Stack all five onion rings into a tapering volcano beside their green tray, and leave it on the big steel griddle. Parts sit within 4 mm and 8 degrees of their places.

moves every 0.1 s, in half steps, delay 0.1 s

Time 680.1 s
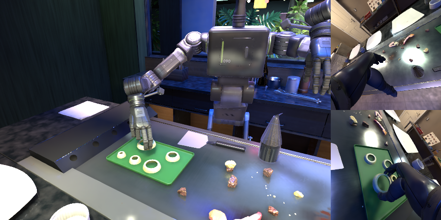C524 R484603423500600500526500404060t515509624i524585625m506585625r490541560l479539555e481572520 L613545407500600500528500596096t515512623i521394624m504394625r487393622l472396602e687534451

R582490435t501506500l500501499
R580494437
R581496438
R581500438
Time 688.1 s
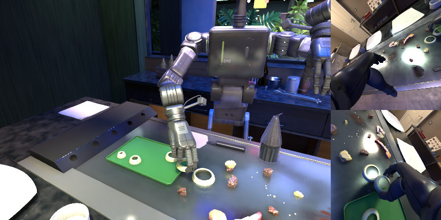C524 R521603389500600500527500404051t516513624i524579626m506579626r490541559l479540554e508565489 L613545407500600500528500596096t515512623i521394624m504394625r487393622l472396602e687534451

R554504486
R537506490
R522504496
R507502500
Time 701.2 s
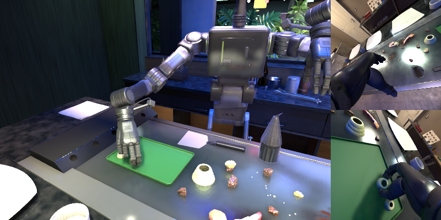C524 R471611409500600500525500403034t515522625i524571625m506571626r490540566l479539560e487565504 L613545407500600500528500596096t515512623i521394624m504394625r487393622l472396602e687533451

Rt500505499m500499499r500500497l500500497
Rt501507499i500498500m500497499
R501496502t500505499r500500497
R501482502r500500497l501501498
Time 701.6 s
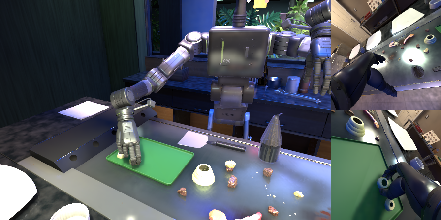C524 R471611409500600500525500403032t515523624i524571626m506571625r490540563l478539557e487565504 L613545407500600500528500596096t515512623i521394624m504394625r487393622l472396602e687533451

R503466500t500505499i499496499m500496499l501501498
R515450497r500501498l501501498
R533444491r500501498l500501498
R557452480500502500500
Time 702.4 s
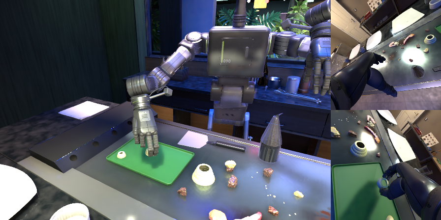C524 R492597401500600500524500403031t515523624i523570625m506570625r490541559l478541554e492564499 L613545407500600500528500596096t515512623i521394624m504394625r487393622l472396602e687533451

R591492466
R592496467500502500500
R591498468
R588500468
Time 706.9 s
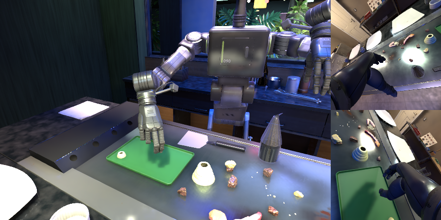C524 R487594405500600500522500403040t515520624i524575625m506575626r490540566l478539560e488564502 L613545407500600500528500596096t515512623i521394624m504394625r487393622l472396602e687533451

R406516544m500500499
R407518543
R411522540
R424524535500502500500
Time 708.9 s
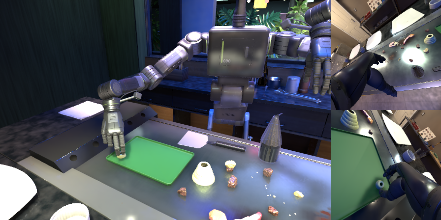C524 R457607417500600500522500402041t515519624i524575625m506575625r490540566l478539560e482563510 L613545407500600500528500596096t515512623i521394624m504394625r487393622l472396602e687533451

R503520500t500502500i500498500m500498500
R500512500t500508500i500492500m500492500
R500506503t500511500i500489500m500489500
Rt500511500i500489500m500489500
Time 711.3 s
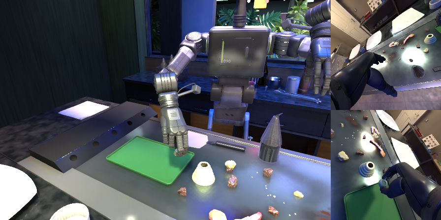C524 R515593392500600500522500403021t515529624i523565625m506565625r490541559l479540554e502563491 L613545407500600500528500596096t515512623i521394624m504394625r487393622l472396602e687533451

R575504470
R558502478
R539502486
R524502492
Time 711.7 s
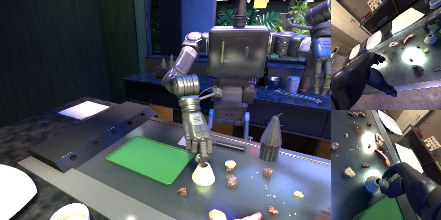C524 R528595387500600500522501403021t515529624i523565625m506565625r490541559l479540554e511561486 L614545407500600500528500596096t515512623i521394624m504394625r487393622l472396602e687533451

hold
R501500502
hold
hold
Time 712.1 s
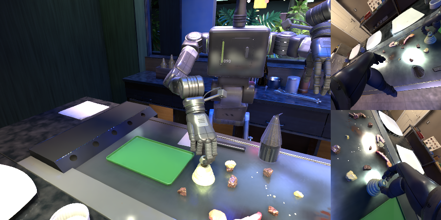C524 R530595386500600500522500403021t515529624i523565625m506565625r490541559l479540554e512561485 L613545407500600500528500596096t515512623i521394624m504394625r487393622l472396602e687533451

hold
hold
hold
R495498504
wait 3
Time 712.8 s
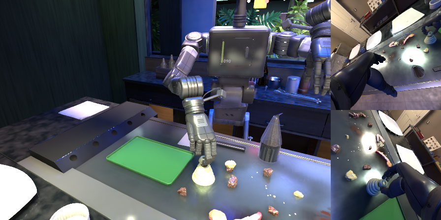C524 R530595386500600500522500403021t515529624i523565625m506565625r490541559l479540554e512561485 L613545407500600500528500596096t515512623i521394624m504394625r487393622l472396602e687534451

R500506503
R500516503
R500516503
R500510503t500504499i500499500m500497499r500501500
R500504503t500501500m500499500
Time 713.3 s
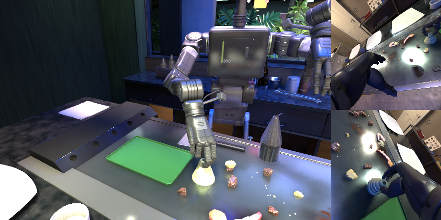C524 R530598386500600500522500403021t515529624i524565625m506565625r490541559l479540554e512563486 L613545407500600500528500596096t515512623i521394624m504394625r487393622l472396602e687534451

R500502503t500499500i500501500m500501500r500499500
Rt500499500m500502500r500499500
Rt500498500i500503500m500502500
Rt500498500i500503500m500503500
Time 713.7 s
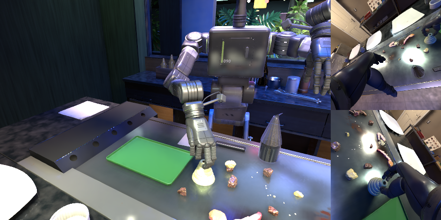C524 R530599386500600500522500403024t515527624i524566625m506567625r491540559l479540554e512563486 L614545407500600500528500596096t515512623i521394624m504394625r487393622l472396602e687534451

Rt500494500i500506500m500506500r500500501l500500501
Ri500505500r500500502l500500502
Ri500504500
Rr500500502l500500502
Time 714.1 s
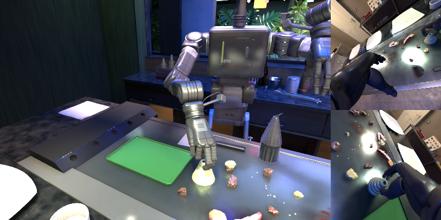C524 R530599386500600500522500403036t515521624i524572626m507573626r491540561l478540555e512563486 L613545407500600500528500596096t515512623i521394624m504394625r487393622l472396602e687534451

R500490503r500500502
R498476504l500500502
R497456510t500496500i500504500m500504500r500500502
R494440519t500490500i500510500m500510500r500500502l500500502
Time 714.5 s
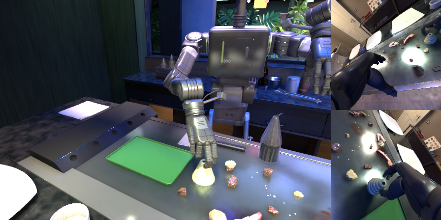C524 R530594387500600500522500403038t515520624i524574626m507574626r491540563l478540557e511562486 L613545407500600500528500596096t515512623i521394624m504394625r487393622l472396602e687534451

R490430534t500489500i500511500m500511500
R487426554r499500502l501499502e455496520
R485434568
R482450570r500500501
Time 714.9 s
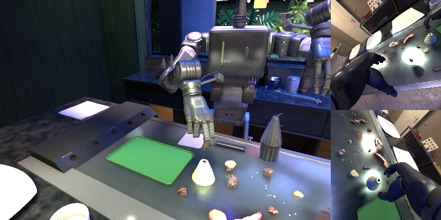C524 R527580397500600499522499402059t515510624i524584626m507584626r490540566l479539560e503562490 L613545407500600500528500596096t515512623i521394624m504394625r487393622l472396602e687534451

R486468562
R488480548
R494488532
R496494515
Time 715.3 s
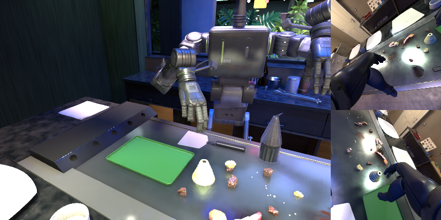C524 R525575407500600500522500403060t515509624i524584626m507584626r490540566l479539560e497564495 L613545407500600500528500596096t515512623i521394624m504394625r487393622l472396602e687534451

hold
hold
hold
hold
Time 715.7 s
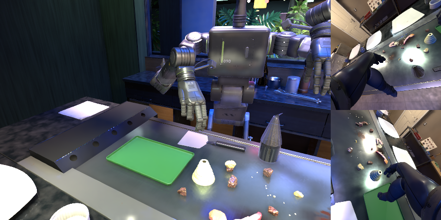C524 R525575407500600500522500403060t515509624i524584626m507584626r490540566l479539560e497564495 L613545407500600500528500596096t515512623i521394624m504394625r487393622l472396602e687534451

hold
hold
hold
hold
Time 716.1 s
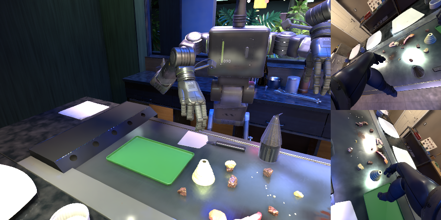C524 R525575407500600500522500403060t515509624i524584626m507584626r490540566l479539560e497564495 L613545407500600500528500596096t515512623i521394624m504394625r487393622l472396602e687534451

hold
hold
hold
hold
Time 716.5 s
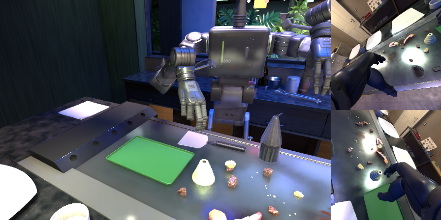C524 R525575407500600500522500403060t515509624i524584626m507584626r490540566l479539560e497564495 L613545407500600500528500596096t515512623i521394624m504394625r487393622l472396602e687534451

done
